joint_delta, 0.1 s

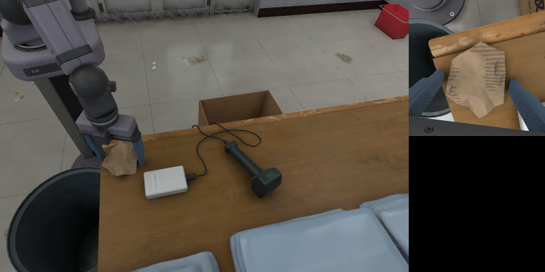R joints -17 37 106 0 37 51, 461 125 764, 1 0 -100, 55 83 0, 111. Torso joints 725. Camera 890 161 1357, -54 29 -79, 42 91 4

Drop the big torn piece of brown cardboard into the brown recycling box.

R500500500500500500497
